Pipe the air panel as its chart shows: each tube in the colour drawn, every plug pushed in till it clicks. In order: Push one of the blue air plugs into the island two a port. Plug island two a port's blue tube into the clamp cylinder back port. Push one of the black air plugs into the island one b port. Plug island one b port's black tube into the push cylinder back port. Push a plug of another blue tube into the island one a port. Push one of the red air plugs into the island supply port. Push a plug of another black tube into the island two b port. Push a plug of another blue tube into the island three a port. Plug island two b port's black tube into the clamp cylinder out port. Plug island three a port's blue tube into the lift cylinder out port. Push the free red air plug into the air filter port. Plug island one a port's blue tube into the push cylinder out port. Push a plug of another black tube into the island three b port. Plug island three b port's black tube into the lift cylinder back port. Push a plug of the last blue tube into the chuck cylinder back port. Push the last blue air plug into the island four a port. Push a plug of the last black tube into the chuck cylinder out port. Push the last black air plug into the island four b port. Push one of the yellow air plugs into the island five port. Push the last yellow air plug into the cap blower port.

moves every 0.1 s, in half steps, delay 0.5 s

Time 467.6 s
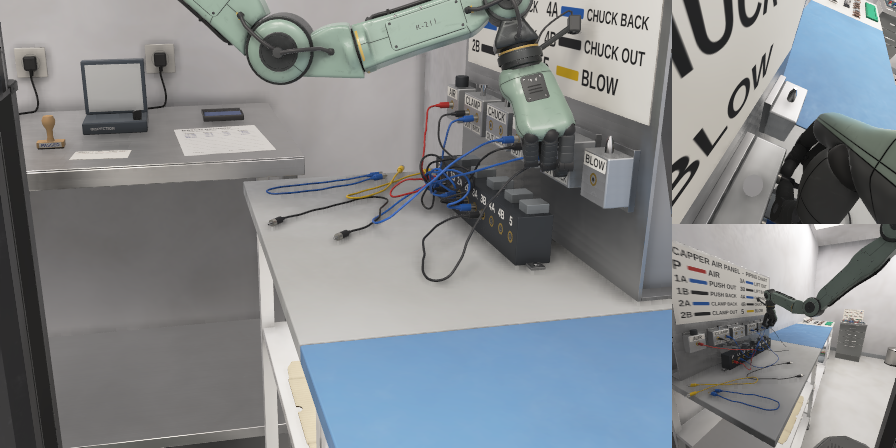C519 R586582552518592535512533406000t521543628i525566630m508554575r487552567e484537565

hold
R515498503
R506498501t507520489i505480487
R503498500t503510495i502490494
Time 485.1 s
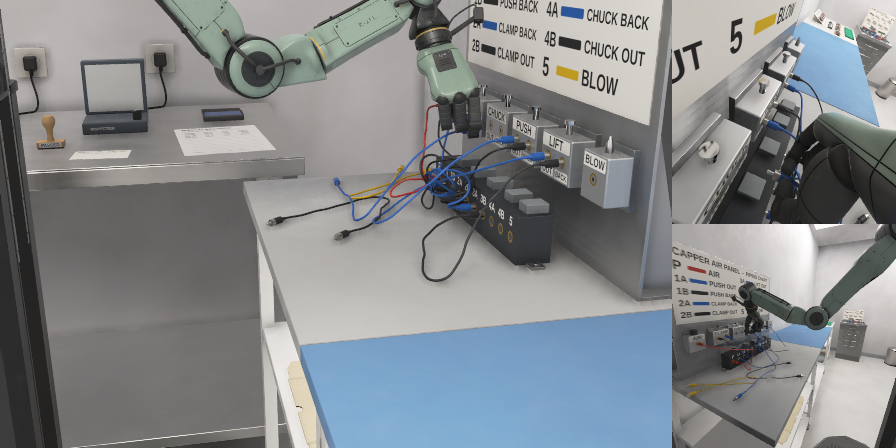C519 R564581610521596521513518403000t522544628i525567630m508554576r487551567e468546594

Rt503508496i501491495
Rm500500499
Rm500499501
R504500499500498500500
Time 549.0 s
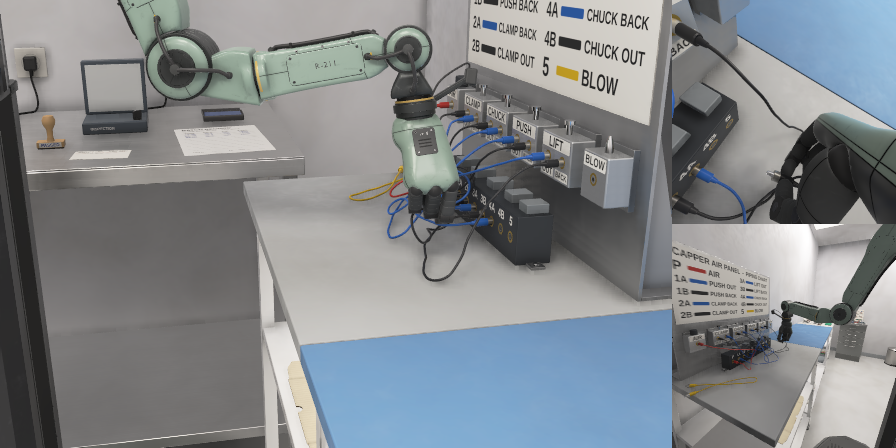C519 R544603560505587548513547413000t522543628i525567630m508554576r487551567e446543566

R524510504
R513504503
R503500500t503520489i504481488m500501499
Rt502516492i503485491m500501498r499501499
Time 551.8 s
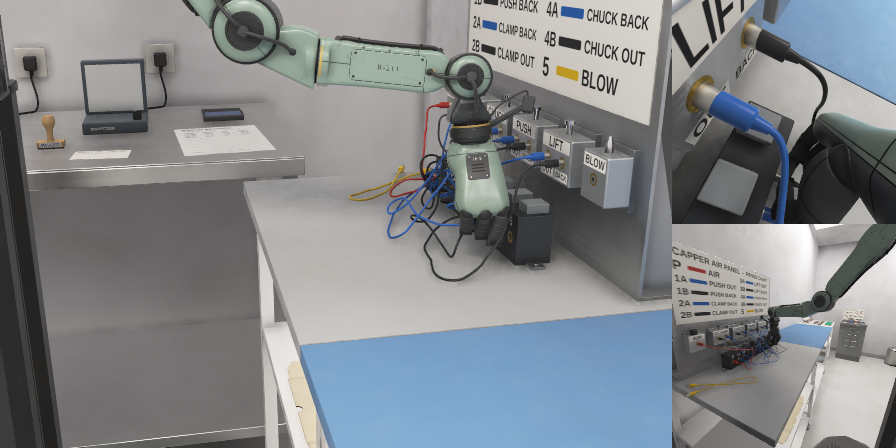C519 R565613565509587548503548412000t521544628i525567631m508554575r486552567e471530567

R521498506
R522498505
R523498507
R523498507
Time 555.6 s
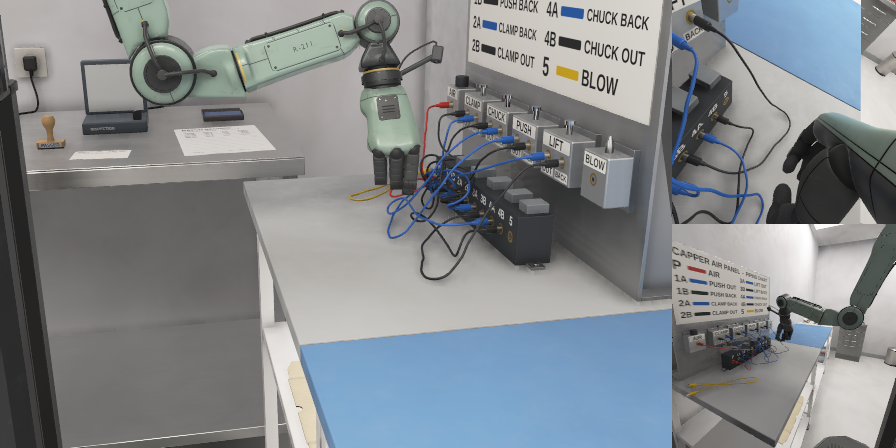C519 R529594578508594533506533406007t522537628i524575630m508552589r486548579e435546573

R474530611484496500500
R474532608486496501500
R476532601487496500500
R479532589492498499500
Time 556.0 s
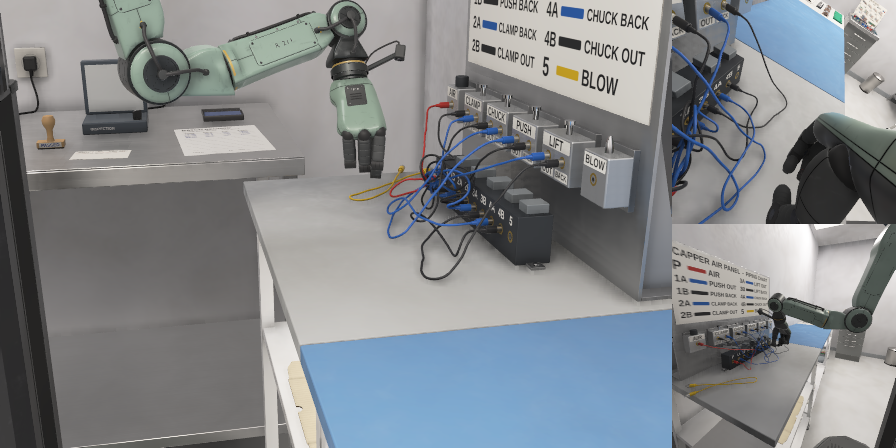C519 R518595600507598519510519402008t522536628i524575630m508552590r486548579e431547580

R484532569494498499500
R489530547
R495518522
R498504507501500502500
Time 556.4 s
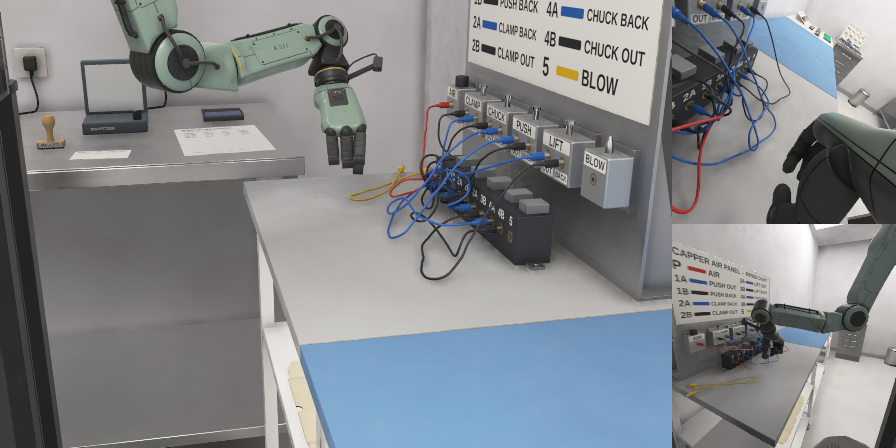C519 R511601624508599506512505401007t522538629i524575631m508552590r486548580e435544592

hold
hold
R512512498
R524526501
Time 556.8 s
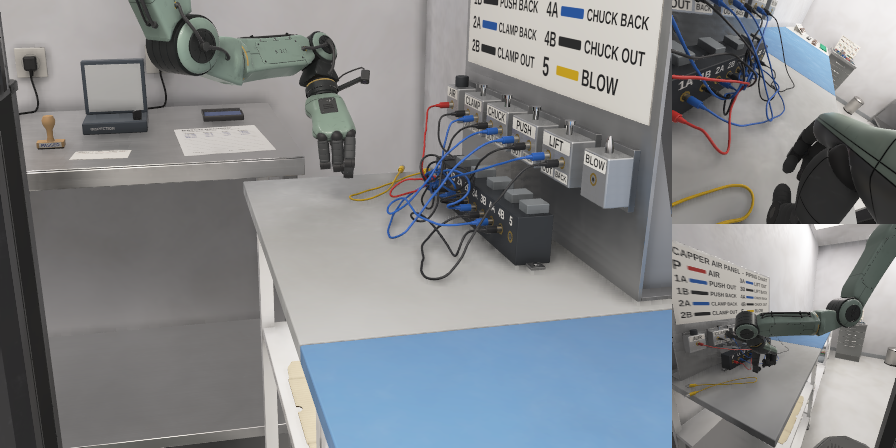C519 R508608639509600500514499401007t522538629i524575631m508552590r486548580e439539603

R531534503
R534536504502500499500
R525534503
R514530502
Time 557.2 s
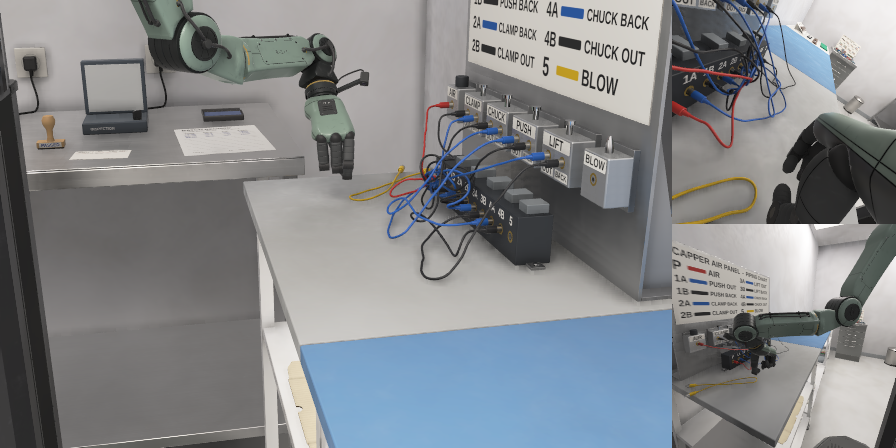C519 R507609640508600501514500401007t522538629i524575631m508552590r486548580e440538604

R506522501
R502518499
R500510500
hold
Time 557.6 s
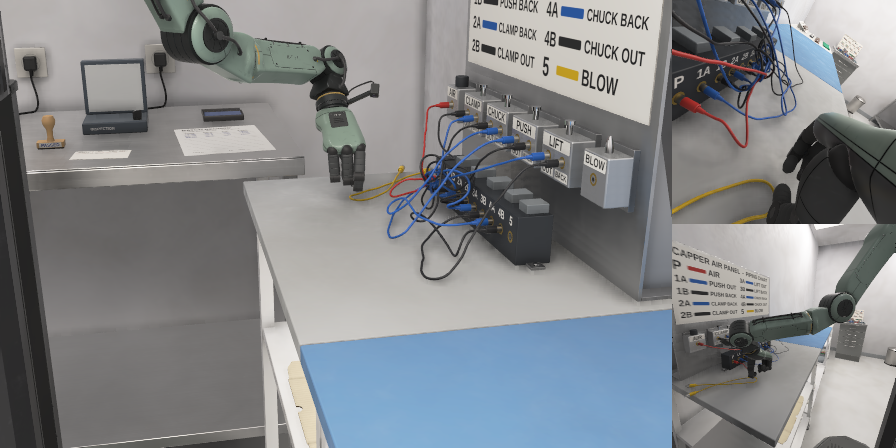C519 R514616640508600501514500401007t522538629i524575631m508552590r486548580e445535608

hold
hold
hold
Rt500501500i500498500
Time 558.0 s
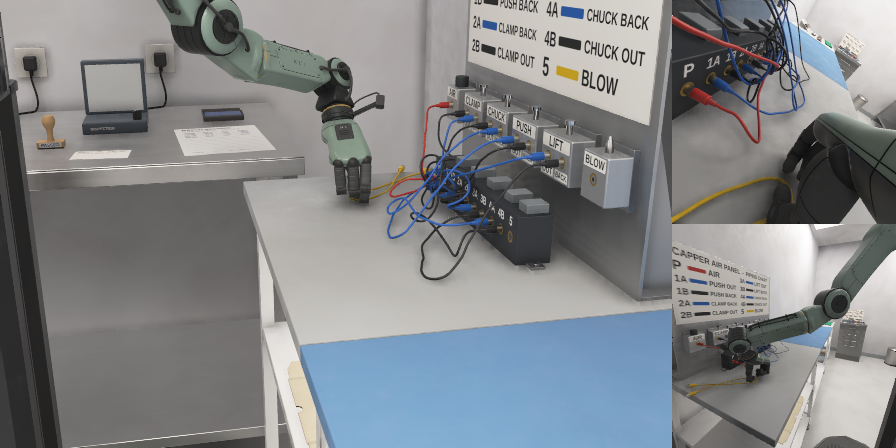C519 R516622641509600501514500401007t522538629i524575631m508552590r486548580e449532611

Rt500504500i500495500
hold
Ri501495500
Rt500502500i501495500
Rt500502500i501495500
Rt500503500i500495500
Rt500504500i500495500
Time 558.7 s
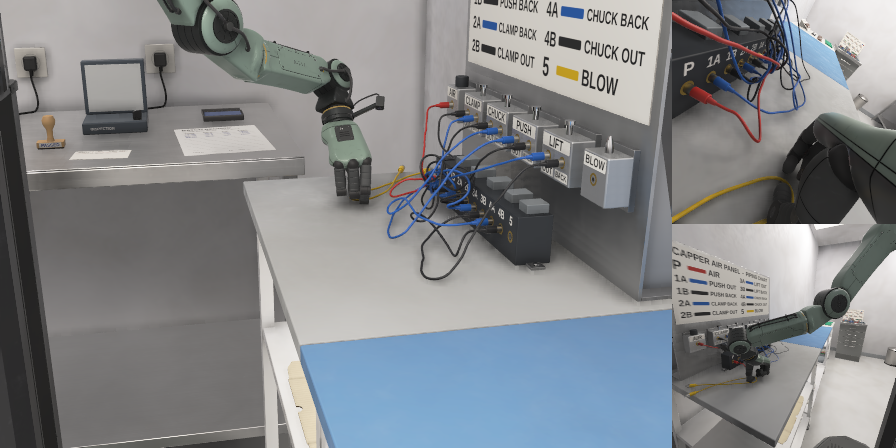C519 R516622641509600501514500401005t522539629i524573631m508552590r486548580e449532611

Rt500504500
R500502500t500504500i501496500
Rt500504500i501496499
Rt500504500
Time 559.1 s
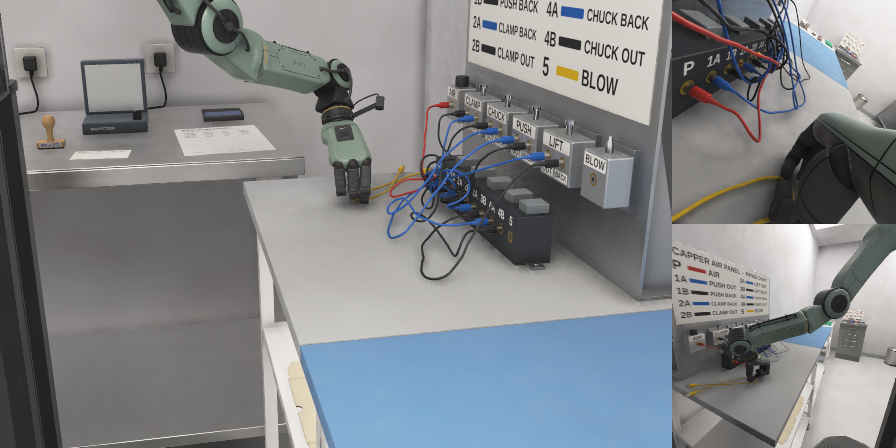C519 R515622641509600501514500401000t522543629i525567630m508552590r486548580e448532611

Rt500502499i500498499m500500499r500500499
Rt501505497i501494497m500500497r500500497
R502502499t501509495i502491495m500499496r500500496
Ri502491495m500500496
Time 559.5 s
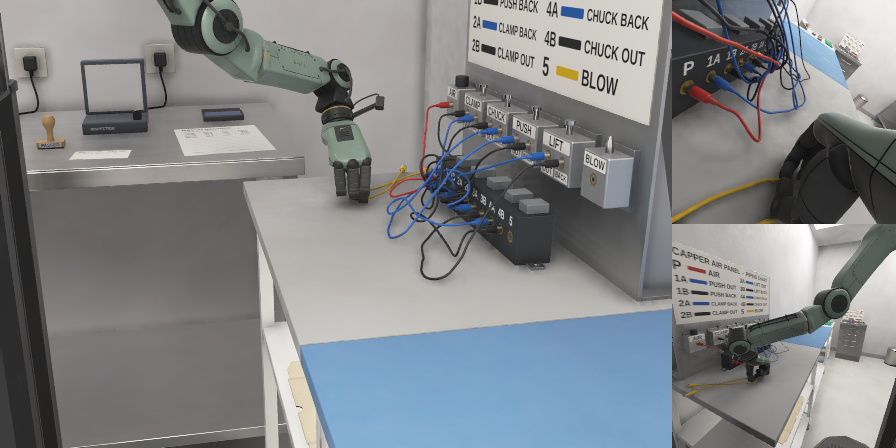C519 R515622641509600501514500401000t522546629i525563631m508552590r486548580e448532611

R500502500m500500496r500500496
Rm500500496
Rm500500496r500500497
Rm500500496r500501497
Rm500500496r500501497
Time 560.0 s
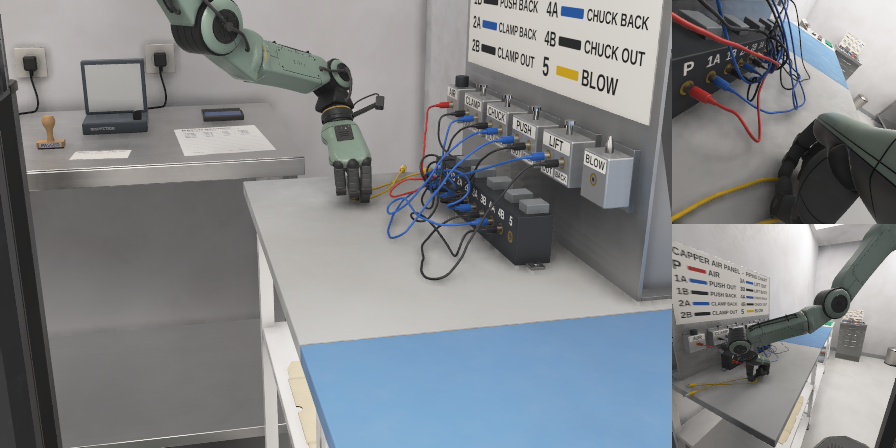C519 R515622641509600501514500401000t524546629i527562631m508552587r486548577e448532611

R499500498m500500496r500501497
R492496491t499508496i498493496m500501497r500501497
R485490478t499507496m500501498
R475490466i499494496m500502498r500501498
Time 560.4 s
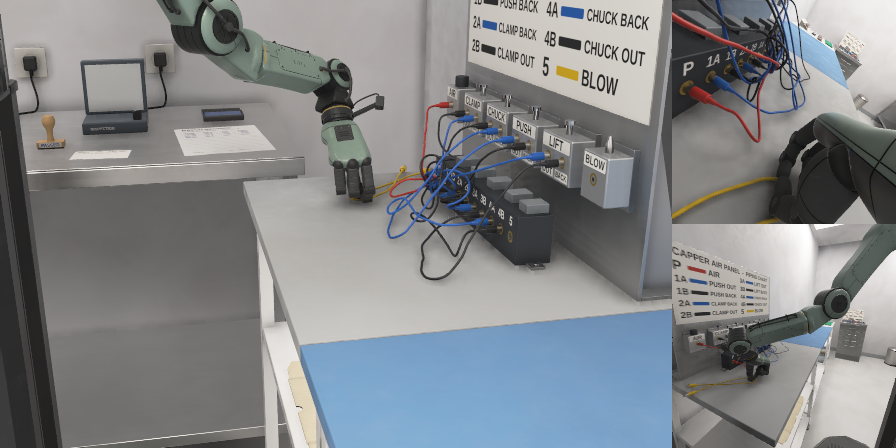C519 R515622641509600501514500401000t524547629i528562631m508552582r487548573e448532611

R468494457r500502499
R462496453t500506496
R460498453t500506497r500501499
R456500455497500500500
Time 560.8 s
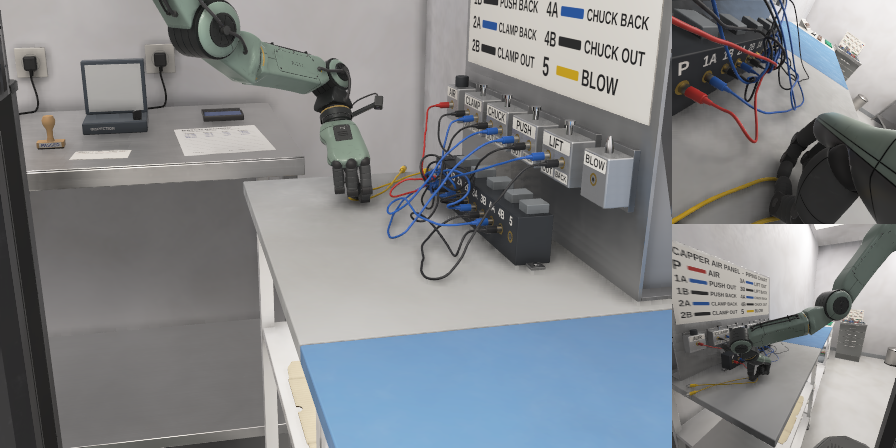C519 R514621639509600501514500401000t523547629i526562631m508553577r486550569e447533610

R453500458i501495497
R452502459
R456502461
R462506466
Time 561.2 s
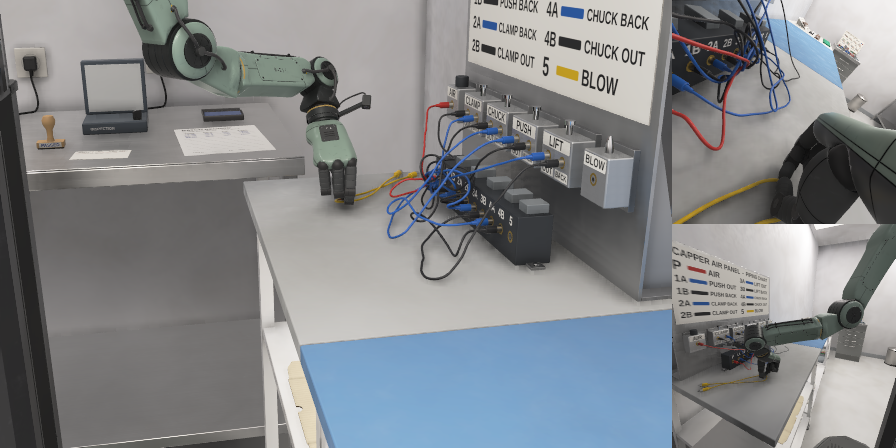C519 R507619630509600502514501401000t522546629i525562631m508554575r486552568e438541599

R470508475
R484506487
hold
hold
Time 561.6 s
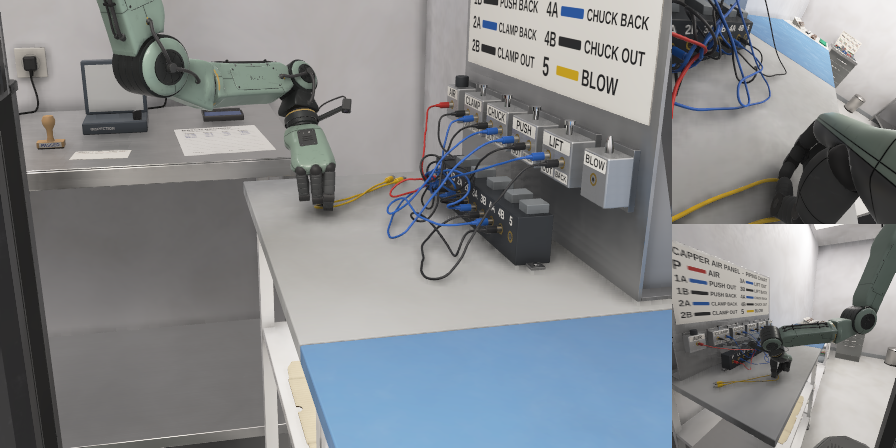C519 R497620620509600501514500401000t522546629i525562631m508554575r486552567e428546588

hold
hold
Rt500504497i500496497m500499501r500499501
Rt500500498i500502498m500499506r500498505
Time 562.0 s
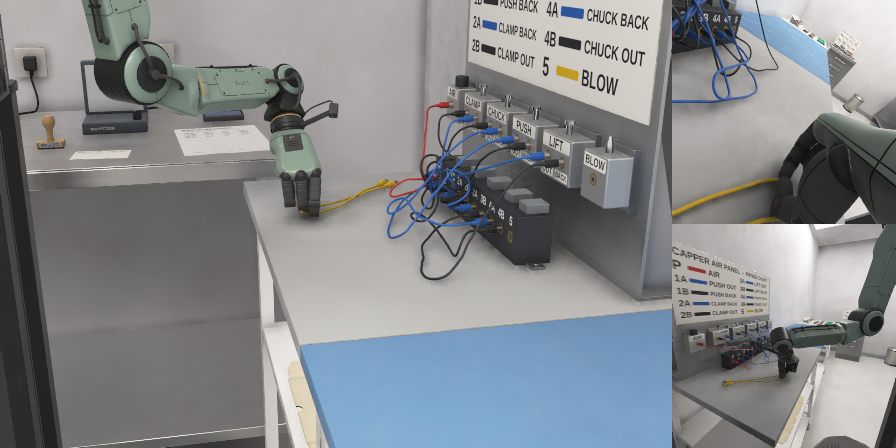C519 R492621616509600501514499401000t522546629i525562631m508554575r486552567e422548582

Rt500494499i499509499m500499510r500499506
Rt500492500i499511500m500499511r500497509
Ri499509501r500498508
Rm500499504r500499506
Rm500500502
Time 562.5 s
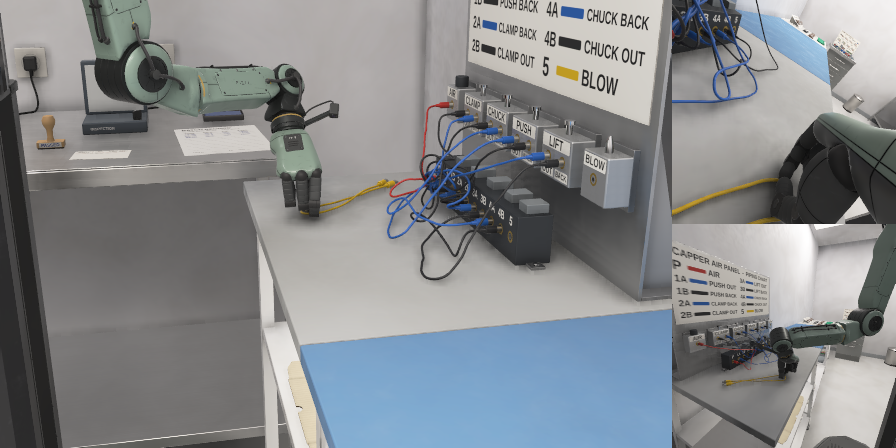C519 R492621616509600501514499401000t522546629i525562631m508554576r486551568e422548582

hold
hold
hold
R501482504500498500500t500499500i500501500
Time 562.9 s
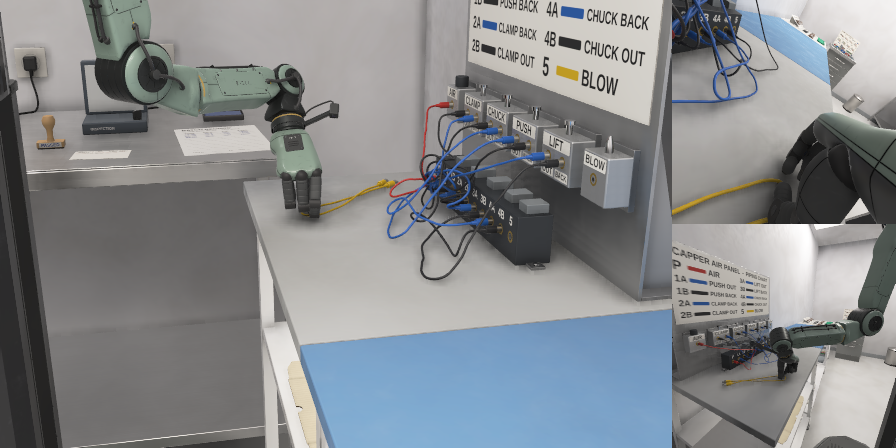C519 R492621616509600501514499401005t522539629i524573631m508552588r487548578e422548582

R506464511500494500500t500497500i499503500
R518456529502486499500
R530458550500476497500
R542462569500468497500
R551470579502462496500
R557480583503456495500
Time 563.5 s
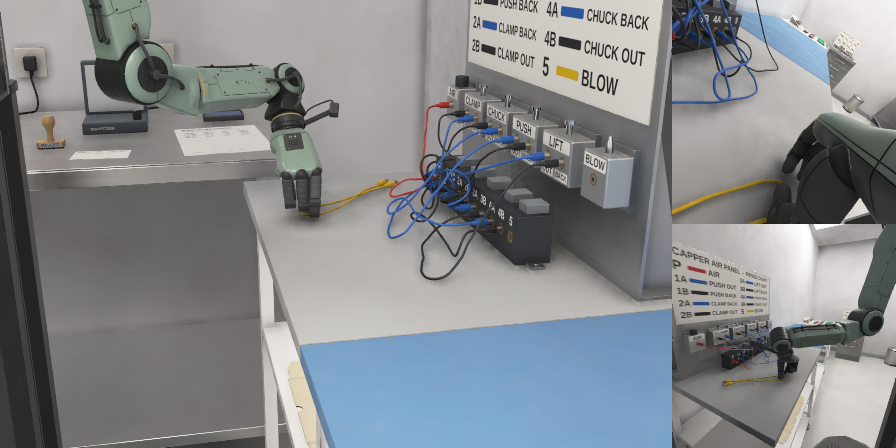C519 R492619616509600501514499401006t522538629i524574631m508552589r486549579e422548582

R561488582503454495500
R562490581503456495500
R560494578505456496500
R558500572505458496500
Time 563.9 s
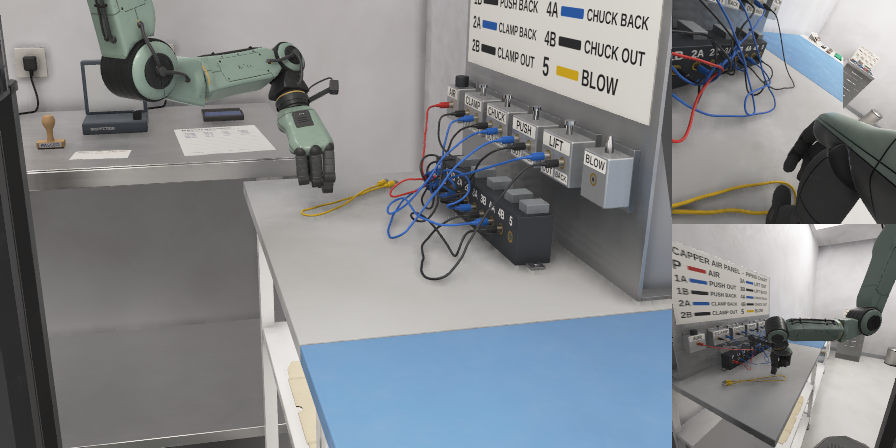C519 R498610626510599503531500405010t522535629i523577631m508552589r486549579e425547587

R553504565505464496500
R540510550505476496500
R526516533504486499500
R510514515
